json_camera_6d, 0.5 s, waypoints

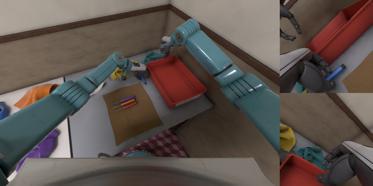R 139 -225 623, -1 47 88, -17 -87 46, 23, tips 15 28 124, 21 66 126, 4 66 125. L 17 -103 703, 19 47 86, -92 40 -2, 20, tips 15 -30 124, 21 -65 125, 4 -65 125. Base. Head 0 57. Camera 555, 0 -54 -84
{"right": {"position": [0.139, -0.225, 0.623], "rotation": [-0.985, 0.148, -0.092, -0.174, -0.871, 0.460], "gripper": 0.023, "thumb": [0.015, 0.028, 0.124], "index": [0.021, 0.066, 0.126], "middle": [0.004, 0.066, 0.125]}, "left": {"position": [0.017, -0.103, 0.703], "rotation": [0.356, 0.786, -0.505, -0.916, 0.401, -0.021], "gripper": 0.020, "thumb": [0.015, -0.030, 0.124], "index": [0.021, -0.065, 0.125], "middle": [0.004, -0.065, 0.125]}, "base": [0.000, 0.000, 0.000], "head": [-0.001, 1.000]}

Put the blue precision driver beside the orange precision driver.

{"right": {"position": [0.139, -0.225, 0.623], "rotation": [-0.985, 0.148, -0.093, -0.174, -0.871, 0.460], "gripper": 0.023, "thumb": [0.015, 0.029, 0.124], "index": [0.021, 0.066, 0.126], "middle": [0.004, 0.065, 0.125]}, "left": {"position": [0.014, -0.099, 0.704], "rotation": [0.355, 0.786, -0.506, -0.935, 0.309, -0.176], "gripper": 0.022, "thumb": [0.015, -0.029, 0.124], "index": [0.021, -0.065, 0.125], "middle": [0.004, -0.065, 0.125]}, "base": [0.000, 0.000, 0.000], "head": [0.000, 0.999]}
